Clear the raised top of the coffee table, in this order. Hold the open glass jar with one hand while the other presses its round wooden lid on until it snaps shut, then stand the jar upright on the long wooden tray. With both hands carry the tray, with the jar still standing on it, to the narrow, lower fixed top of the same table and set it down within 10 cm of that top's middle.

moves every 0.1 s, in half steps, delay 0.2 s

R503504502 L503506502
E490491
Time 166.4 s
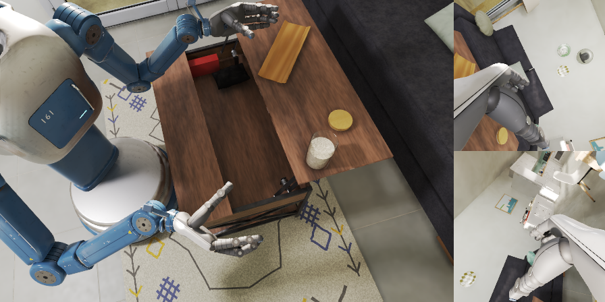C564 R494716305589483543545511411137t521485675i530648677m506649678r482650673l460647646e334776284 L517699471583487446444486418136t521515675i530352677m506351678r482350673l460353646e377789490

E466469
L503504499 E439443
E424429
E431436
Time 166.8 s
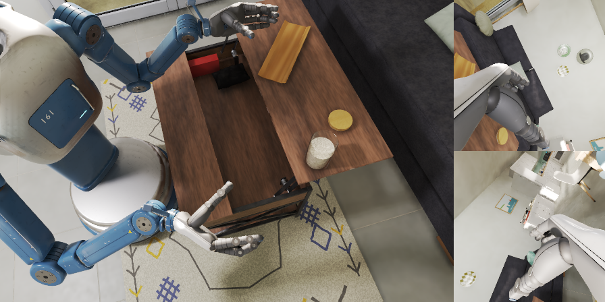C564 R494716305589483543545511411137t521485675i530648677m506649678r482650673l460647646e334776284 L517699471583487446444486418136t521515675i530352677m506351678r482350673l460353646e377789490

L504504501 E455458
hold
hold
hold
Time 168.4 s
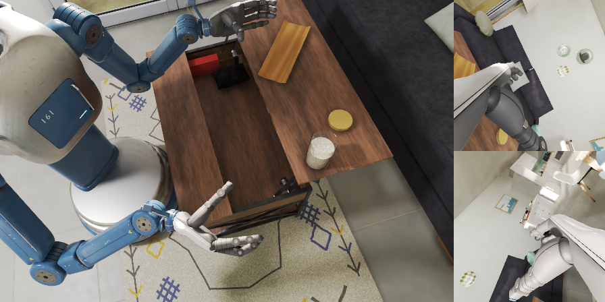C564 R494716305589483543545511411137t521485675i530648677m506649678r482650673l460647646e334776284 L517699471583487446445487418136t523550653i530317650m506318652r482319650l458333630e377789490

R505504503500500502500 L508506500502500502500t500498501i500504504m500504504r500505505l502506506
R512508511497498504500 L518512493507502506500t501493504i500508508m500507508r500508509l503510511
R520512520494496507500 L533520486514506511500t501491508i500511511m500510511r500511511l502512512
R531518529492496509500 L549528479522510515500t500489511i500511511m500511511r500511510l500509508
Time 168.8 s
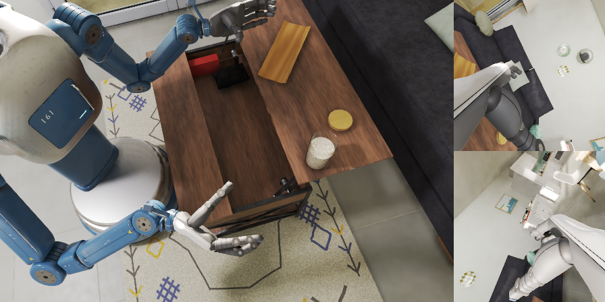C564 R494716305589483543545511411137t521485675i530648677m506649678r482650673l460647646e334776284 L517699471583488446445487418136t521552649i530316648m506316649r482315644l458326623e377788491

R539520539489496512500e522476472 L562534474529512520500t500488510i500511510m500511510r500511510l500509508e564454587
R545526548487494516500e531468468 L572540466534514525500t500490507i500511509m500511509r500511509l500510507e582440598
R551526551484492517500e539462467 L579542461539514528500t500491505i500511508m500511508r500511509l500510507e597428597
R556530556484492519500e547462471 L582544458541516529500t500494504i500511508m500511508r500511508l500509506e607418587
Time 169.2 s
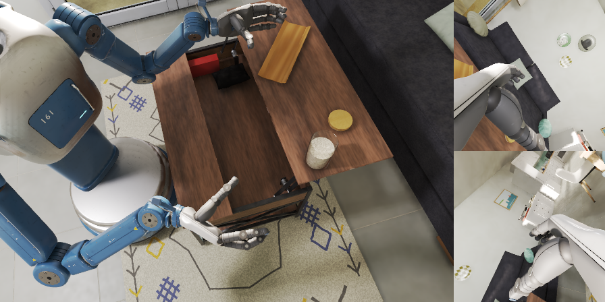C564 R498718310588489545546509412137t521485675i530648677m506649678r482650673l460647646e340773282 L524704467581500441441491419136t521541660i530328661m506327662r482327657l460339636e385783502

R557530559484492519500e552458474 L582542458541516529500t500496502i500511507m500511507r500511507l500505503e613410578
R557530561481490521500 L582542458539516528500t500496502i500511506m500511506r500511506l500504502e615404566
R557530561481490521500 L582542458540516526500t500494504i500511505m500511504r500511504e617398555
R555528560481490521500 L582542458541516527500t500491505i500510503m500510502r500505502l499499500e618394540
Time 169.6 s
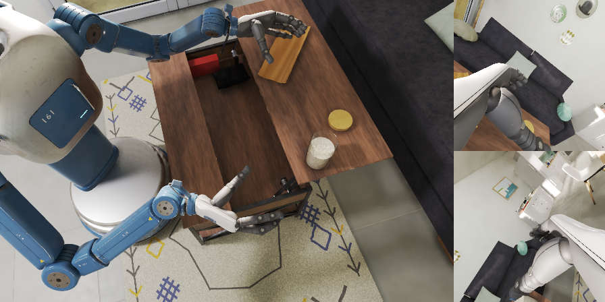C564 R510725323586507550550506414137t521484675i530648677m506649678r482650673l460647646e352766279 L542715457570535437433501426136t521529667i530343673m506343674r482343669l461355647e405768519

R554528558484492519500 L578540459540514526500t500489506i500503502m500504501r500504500e616396524
R547522550486492518500 L569534463534512523500t500489505i500501501m500503500r500503500e602406509
R542524545487494516500 L560532467531510520500t500495502i500502501r500503500l500501501e589410504
R538520542487494514500 L557530471527510518500t500494501i500508502m500504501e582422490
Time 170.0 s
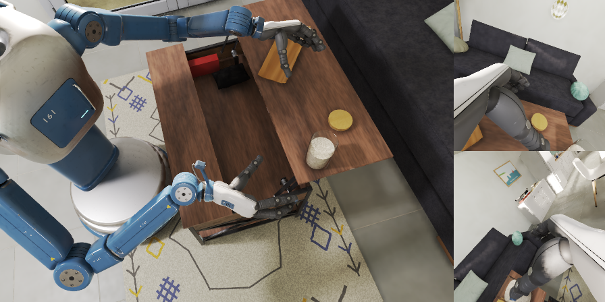C564 R520731334581522554555503416137t521484675i530648677m506649678r482650673l460647646e366758279 L556724449556560442425507435136t521521672i530356678m506355678r482353673l460356647e428749526

R538520543487494514500 L557530473527510518500t500501500i500502500m500501500e578458459
R540520543489494514500 L559532471527510520500t500498501l500499499e573498423
R544524546489494514500 L564534466529512520500t500498501l500499500e575518393
R547526550487494516500 L570538459531512521500t500496501e575520370
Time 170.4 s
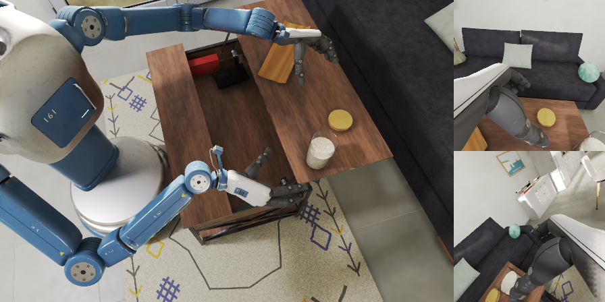C564 R528735344576535555558501419137t521484675i530648677m506649678r482650673l460647646e376751282 L567731443541578453419508442132t521512676i530360679m506358678r482356673l460357648e445736523

R551530551485494515500 L576544456532512521500l500501501e577514354
R551534551487494514500 L581546451536512524500l500501501e576500340
R547542548489496512500 L582552447538514524500e574480339
R542546543492496509500 L579558445536514522500e567458363
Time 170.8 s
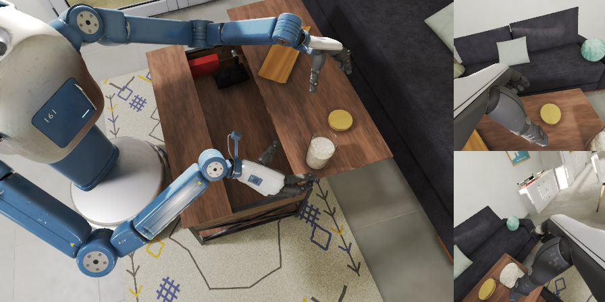C564 R537741353569547555562501421137t521484675i530648677m506649678r482650673l460647646e388744288 L579739437524592468413506451132t521510677i530357678m506357678r482356673l460356648e459740498

R538544536494498507500 L569568453533512519500
R529544528 L550580467524508511500
R524540523 L529586479516506503500
R517534516 L512576492
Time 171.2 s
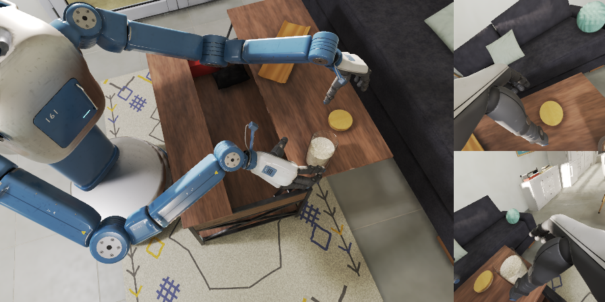C564 R547751363563557554565500424137t521484675i530648677m506649678r482650673l460647646e396740297 L596752427502600493407499463132t521510677i530357678m506357678r482356673l461359649e473732470

R512522513 L503554496503500496500
R505512505 L500530500
hold
hold
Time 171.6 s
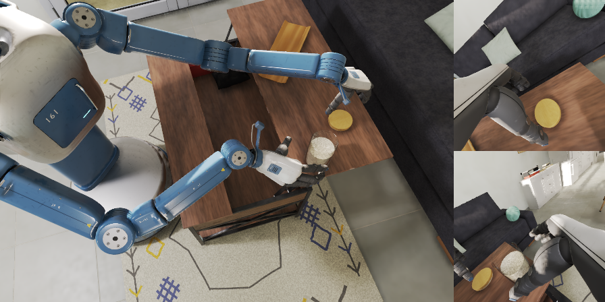C564 R551757367562557553565500424137t521484675i530648677m506649678r482650673l460647646e398741303 L599767425499600501406499465132t521510677i530357678m506357678r482356673l461359649e474733465

hold
L502504500
hold
R504506503 L504506501
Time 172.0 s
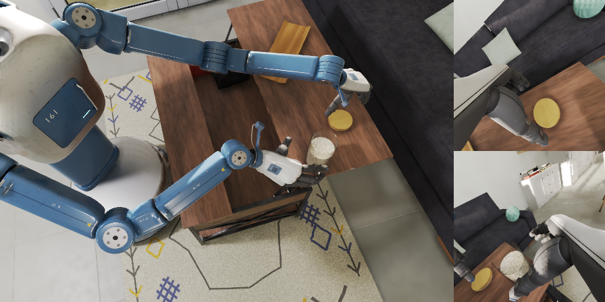C564 R551757367563557553565500424137t521484675i530648677m506649678r482650673l460647646e398742303 L599767425500600501406500465132t521510677i530357678m506357678r482356673l461359649e473734465

R505506503 L504508501
R504506503 L504508501
hold
hold
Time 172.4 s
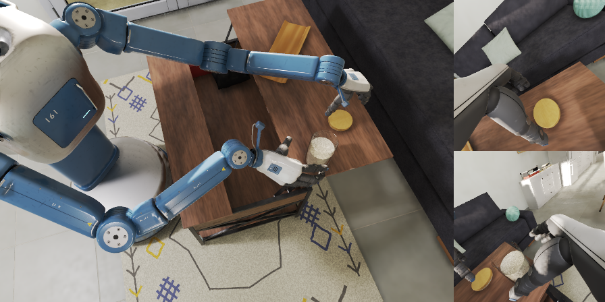C564 R551758367563557553565500424137t521484675i530648677m506649678r482650673l460647646e398742304 L600768425500600501406500465132t521510677i530357678m506357678r482356673l461359649e473734464

hold
R513514509t500502501i500498501m500497500r500497500l500498501e511480494 L502520500t500498500i500502500m500503500r500502500l500503501
R527526518t500504501i500495501m500494500r500495500l500497502e525462499 L504538499t500495500i500505500m500506500r500505500
R541538527t500506501i500495501m500495500r500495500l500496502e536450512 L506560499
R547546530t500507501i500498500m500495500r500495500l500495503e540448523 L506572499t500498500i500501500m500501500r500504500
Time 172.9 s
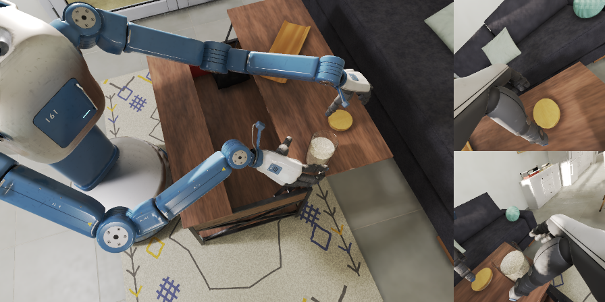C564 R552758368563557553565500424137t521485675i530648677m506649678r482649673l460646646e399741304 L600769425500600501406500465130t521509677i530358678m506357678r482356673l461360650e473734464

R547546530m500495500r500495500l500498501e539452530 L506576499t500491502i500504501m500503501
R541540529l500499500e534458533 L506568499t500499500i500501500m500501500
R533534527e530460533 L504556501t500495500i500503500m500503500
R528528524l500501500e528462532 L500550500t500492501i500504501m500503500
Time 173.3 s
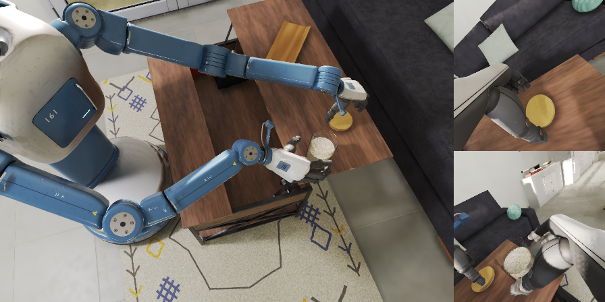C564 R561766373562557554565500424125t522493677i529636680m506641678r482642673l460640649e407732310 L600782425499600501406500465120t521504677i530362678m506362678r482362673l462367652e472737462

R524524521i500510497e526466534 L498542500t500503499i500499499m500499500
R521520519t500505501i500508498m500498500l500500501e518476532 L498534500
R512512513t500500499i500509498m500499500l500503499 L500518502
R505506507t500499500i500502499m500501500l500501500 L500508502
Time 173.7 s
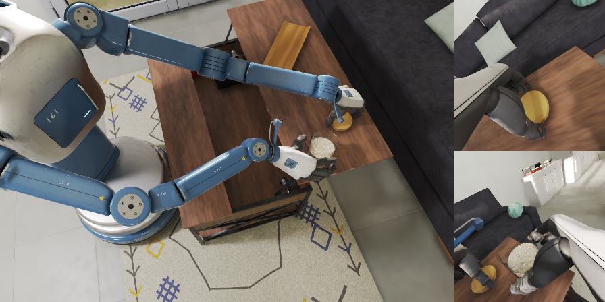C564 R567772378563557554565500424124t522494677i529637680m506639678r482640673l460641649e412725318 L601792424499600501406500465110t521497678i530366679m506365678r482362673l462367652e470739461

Rm500501500l500499501
Rt500499500l500498501
Rl500498501
hold
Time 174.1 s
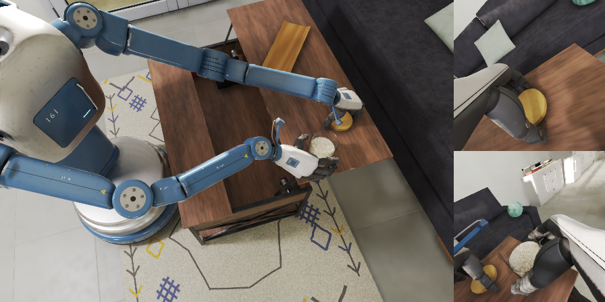C564 R569773379563557553565500424124t521493677i529638680m506639678r482640673l460642649e414724321 L601795424500600501406500465120t521504676i530363678m506363678r482362673l462367652e470740461

Rt500501500i501509497 L501502504
Rt500507501i501507498m500498500
Rt500514502i500503499m500496500 L500500502
Rt500498500i500506498m500501500
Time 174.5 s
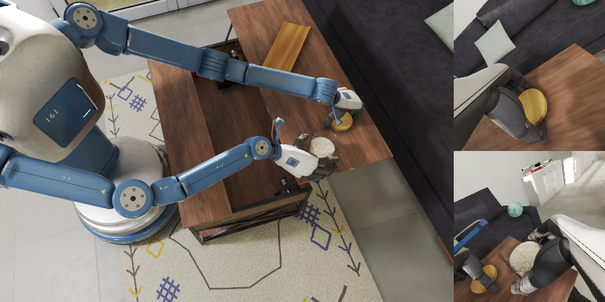C564 R569773380563557553565500424123t521494677i529637680m506639678r482640673l460640650e414724321 L601794425500600501406500465120t521504676i530363678m506363678r482362673l462367652e470740461

Ri500505498m500502500
hold
Rt500500499m500497500r500496500l500498501 Lt500496500i500506500m500504500r500503500l499505502
Rt500503500m500495500r500495500 Lt500494500i500507500m500505500r500505500l499506503
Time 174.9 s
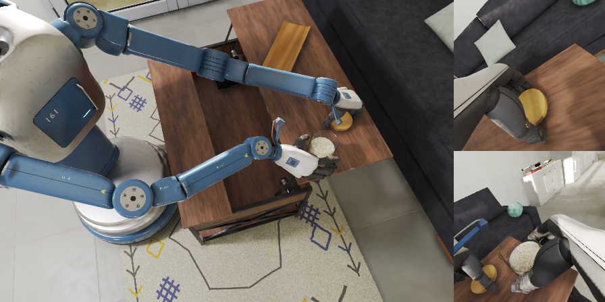C564 R569773380563557553564500424121t521495677i529636680m506639678r482640673l460640650e414724321 L601794425500600501406500465120t521504676i530363678m506363678r482362673l462367652e470740461

Rt500504500m500495500r500495500l500497501 Li500507500m500505500r500505500l499506502
Rt500504500i501511497m500495500r500495500l500496502 Lt500495500i500507500m500505500r500505500l500504500
Rm500495500r500495500l500498501 Lt500495500i500507501m500505500r500505500l500505500
Rt500503500m500495500r500495500 Lt500495500i500507501m500505500r500505500l500505500
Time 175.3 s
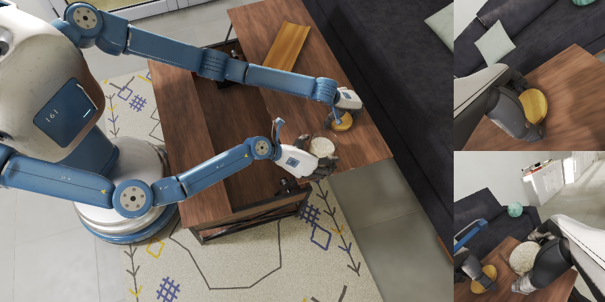C564 R569773380563557553564500424116t521498677i529636680m506634678r482635673l460637651e414724321 L601794425500600501406500465107t521498677i530371677m506368678r482367673l461374655e470740461

Rt500503500i500504499m500495500r500495500l500498501 Lt500495500i500506500m500505500r500505500l499505500
Rt500503500m500495500r500495500l500496502 Lt500495500m500505500r500505500l500505500
Rt500503500m500495500r500495500 Lt500499500i500499500m500505500r500505500l500505500
Rt500503500m500495500r500495500l501496501 Lm500505500r500505500l500505500
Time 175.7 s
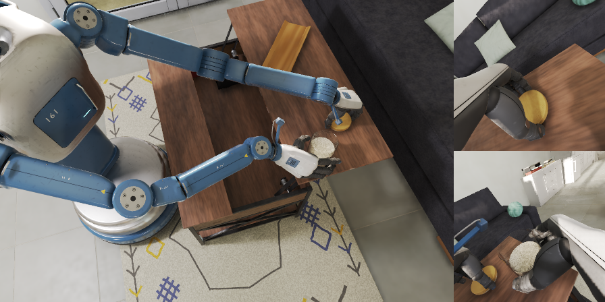C564 R569773380563557553564500424113t522502677i530646678m506628678r483628673l460634652e414724321 L601794424500600501406500465095t521493676i530379678m506375678r483373673l461381655e470740461

Rt500503500m499500500r500495500l501497501 Lt500494500i500504500m500501500r500506500l500496500
Rt500503500r500495500l500495501 Lt500482500i500510500m500503500r500506500
Rt500503500m500501500r500495500l500493501 Lt501471498i500515499m500506499
Rt500503500r500495500l500493501 Lt501470498i500515499m500508499
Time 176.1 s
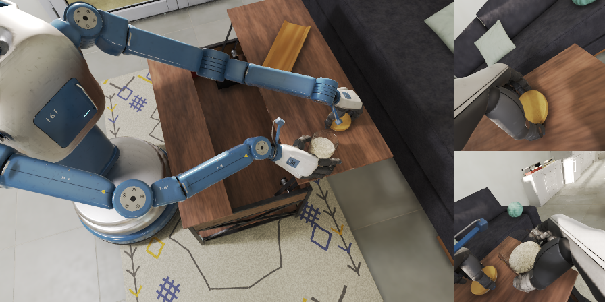C564 R569773379563557553564500424109t522506677i530646678m505625678r483622673l461629654e414724321 L601794424500600501406500465093t521492676i530379678m506377678r483380673l461382655e470740461

Rt500503500r500495500l500494500 Lt502471498i499517499m500510499r500501500l500501500
Rt500503500r499500500l500495500 Li499518499m500511499r500502500l500502500
Rt500505500i500496501m500498500r500513500l500512498
Rt500516500i500490503m500495500
Rt501526498i499486503m500492499 Lr500503500
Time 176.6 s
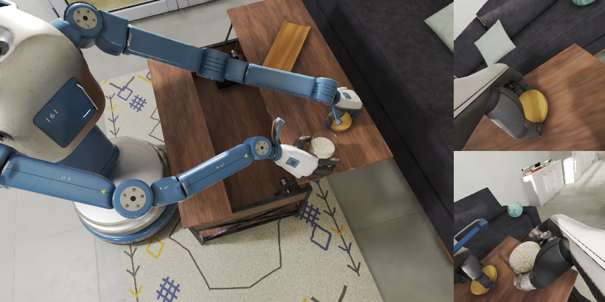C564 R569773379563557553564500424107t522508677i530646678m506626678r482618673l461619655e414724321 L601794424500600501406500465090t521489677i530379678m506376678r483383673l461381655e470740461

Rt501526498i499488503m500492499
Rt501525498i500491501m500488499r500496500l499500500
Ri500492500m501483499r500496500l499499501 L502504502
Rr500496500
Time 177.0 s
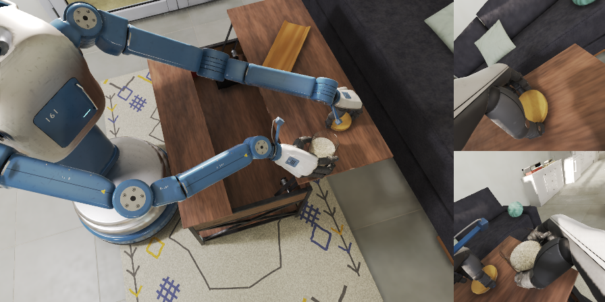C564 R569773380563557553565500424096t522514677i529634681m505628678r482630673l461631653e414724322 L601794425500600501406500465090t522489677i530379678m506377678r482384673l461382655e470740461

Rt501524498i500496500r500496500 Lt500471498r500503500
Rr500498500
Rr500501500 L500492500
L500476500
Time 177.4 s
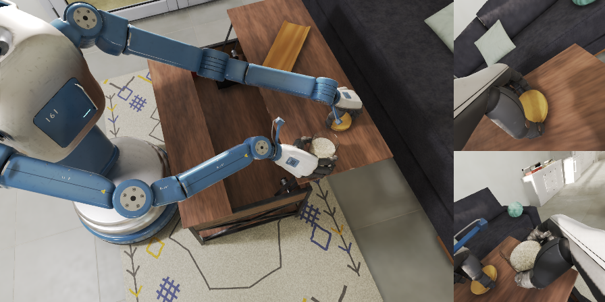C564 R569773380563557553565500424093t522514677i529630680m506627678r483626673l460630654e414724321 L601794425500600501406500465090t522490677i530379678m506377678r482385673l461382655e470740461

L500452498
L497432495
Rr500499500 L491418486
L481412472
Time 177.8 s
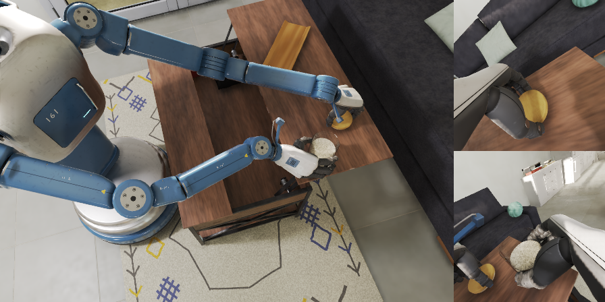C564 R569773379563557553565500424094t522515677i530631680m506628678r482626673l460630654e414724321 L601789424500600501406500465090t522490677i530379678m506377678r482385673l461382655e470739462

R500502502 L475412460e513478495
L472412456e516474491
L470410455
L469410453t499470497r500502500
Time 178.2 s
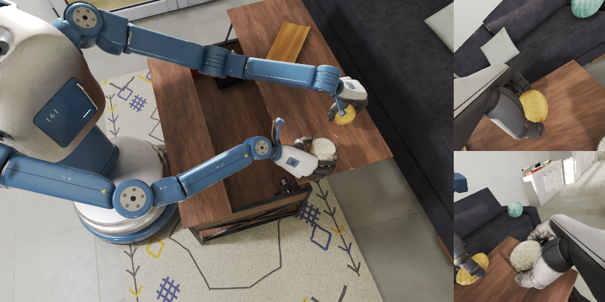C564 R569773380563557553565500424093t522515677i530631680m506628678r483626673l460630654e414724321 L597771419501600501406501465090t522490677i530379678m505377678r482385673l461382655e472736462

L468422448
L463436441
L458460434
L457482432
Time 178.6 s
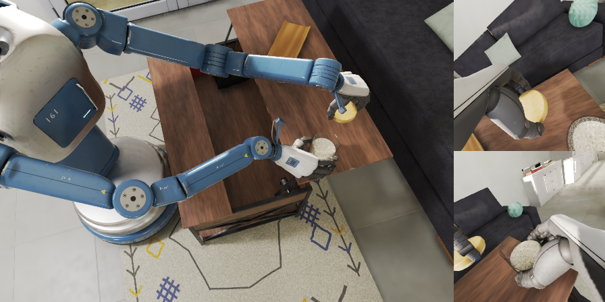C564 R569773380563557553565500424093t522515677i530631680m506628678r483626673l460630654e414724321 L592755411501600501406501465090t521490677i530379678m505377678r482385673l461382655e474733459

L457498432
Rm500483498r500501500 L456508434
L458510434
L460512437e497504465
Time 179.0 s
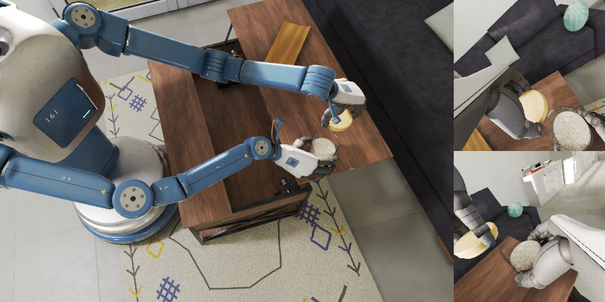C564 R569773380563557553565500424093t522515677i530631680m506628678r483626673l460630654e414724322 L582747396501600501406501465090t521490677i530379678m505377678r482384673l461382655e474733452

L465510444e498500469
Rr500499500 L474508458
L483504472498500502500
hold
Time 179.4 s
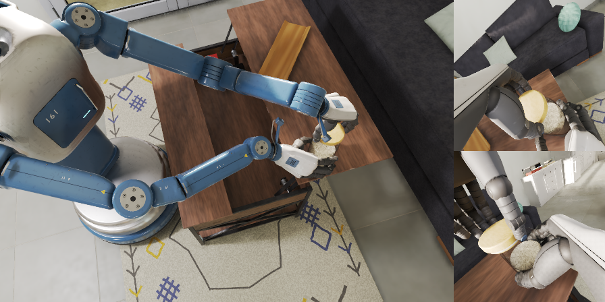C564 R569773380563557553565500424093t522515677i530631680m506628678r482626673l460630654e414724322 L575748384501600501406501465090t521490677i530379678m505377678r482384673l461382655e473736446

L500504500
Rr500501500
hold
hold
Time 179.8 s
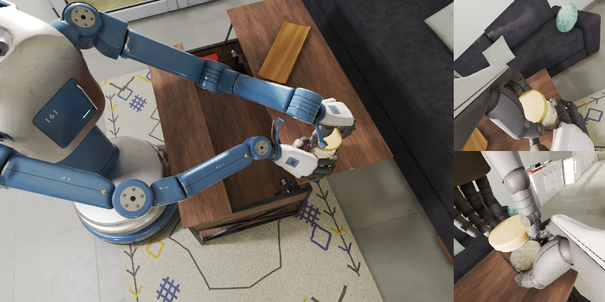C564 R569773380563557553565500424093t521515677i529631680m505628678r483626673l460630654e414724322 L571748379500600500406500465090t521490677i530379678m505377678r482384673l461382655e472736444

L502512500
Rr500499500 L502520500
L502526500
L502524500
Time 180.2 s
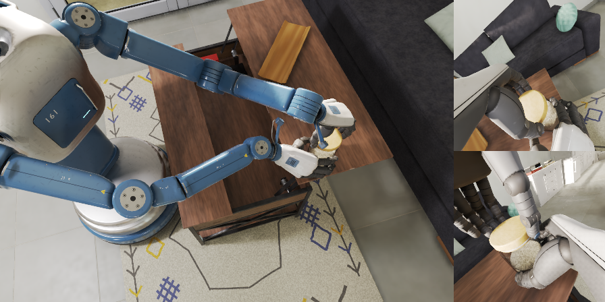C564 R569773380563557553565500424093t521515677i529631680m505628678r482626673l460630654e414724322 L572750379500600500406500465090t521490677i530379678m505377678r482384673l461382655e472737444

L500526500
Rt502523497r500501500 L500524500
L500522502
L502518502
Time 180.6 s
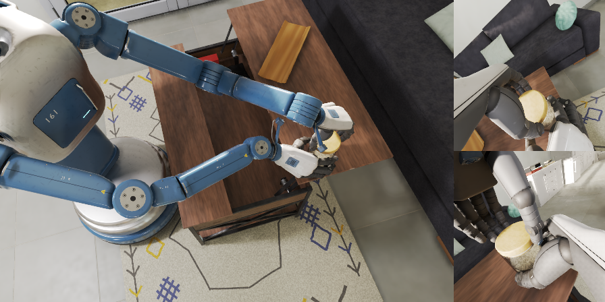C564 R569773380563557553565500424093t521515677i529631680m505628678r483626673l460630654e414724322 L572754379500600500406500465090t521490677i530379678m505377678r482384673l461382655e471739444

L502524502
Rr500499500 L502528502
Lt502470498m501510499r501503499
L502526500
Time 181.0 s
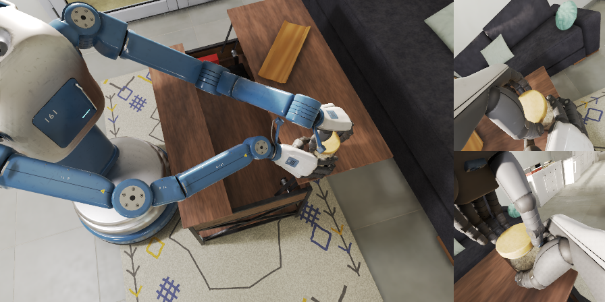C564 R568773380563557553564500424093t521515677i529631680m505628678r482626673l460630654e414724322 L572755379500600500406500465090t520490676i530380678m505377678r482384673l461382655e470739444

hold
Rt502523498i500495501r500501500
L502524500
L502514500
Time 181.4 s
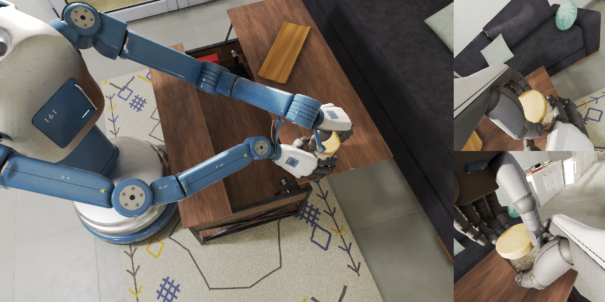C564 R568773380563557553564500424093t522516677i529632680m505628678r483626673l460630654e414724322 L572756379500600500406500465090t520490677i530380678m506377678r482385672l461382655e470740444

L502504500
Rr500499500 L502498500
L500496500
L500494500
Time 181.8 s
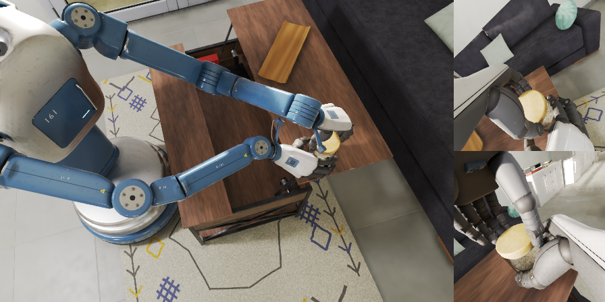C564 R568773380563557553564500424094t522515677i529631681m505628678r482626673l460630654e414724322 L572756379500600500406500465090t520490677i530380678m506377678r482385672l461382655e470739444

hold
Rr500501500
hold
Lt501478498i499513499m500507499
Lt500492500i500504500m500502500r500501500
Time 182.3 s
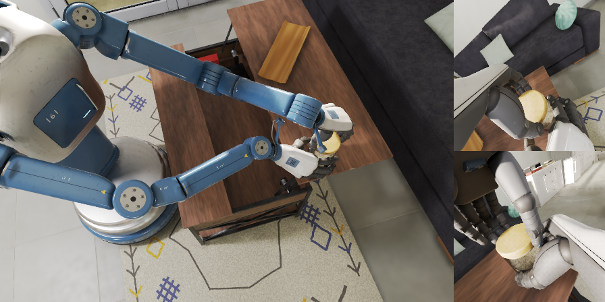C564 R569773379563557553565500424094t522515677i529631681m505628678r482626673l460630654e414724321 L572755379500600500406500465090t521490677i530380678m506377678r482385672l461382655e470739444

Rt501523498r500499500 Lt500501500i500499500m500499500r500499500
Ll500499500
Lt500501500i500499500r500499500l500498500
Lm500499500r500499500l500498500
Rr500501500 Lt500503500i500497500m500497500r500497500l500497500
Lt500506500i500492500m500493500r500491500l500492500
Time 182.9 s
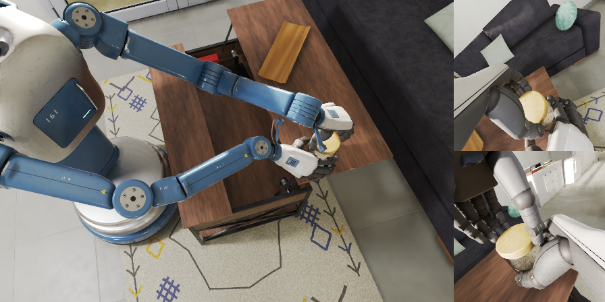C564 R569773380563557553565500424094t522515677i530631681m505628678r483626673l460630654e414724322 L572754379500600500406500465094t521492677i530378678m506375678r482383672l461381655e470739444

Lt500508500i500489500m500491500r500485500l500487497
Lt501509500i500489500m500490500r500484500l499486496
Rr500499500 Lt501510500i500490500m500490500r500486500l499488495
Lt501510500m500490500r500489500l499490496
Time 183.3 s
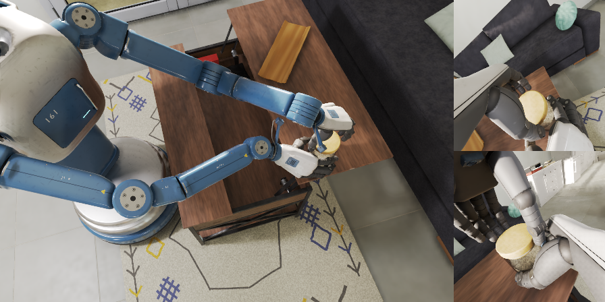C564 R569773380563557553565500424094t522515677i530631681m505628678r483626673l460630654e414724322 L572754379500600500406500465104t521496677i530372678m506370678r482377673l461374655e470739444

Lt500510499i500492500m500490500r500490500l500492496
Lt500510498i500490498m500490498r500490499l500492496
Lt500510496i500489496m500489496r500489497l501495497
Ri499495500r500501500 Lt500511495i499493496m500489494r500489495l501494496
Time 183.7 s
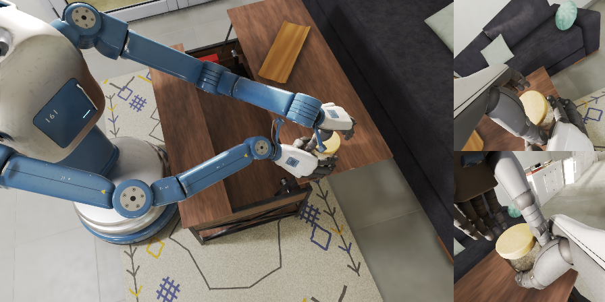C564 R569773380563557553565500424094t522515677i530631681m505628678r483626673l460630654e414724322 L572754379500600500406500465130t521509677i530359678m506357678r482358673l460358648e470739444

Lt500510495i500488494r500491496l500495496
L500504500t499509495i500489494m500497498
Lt499507495i500495497l499495497
Rr500499500 Lt498508494i500495496l499494496
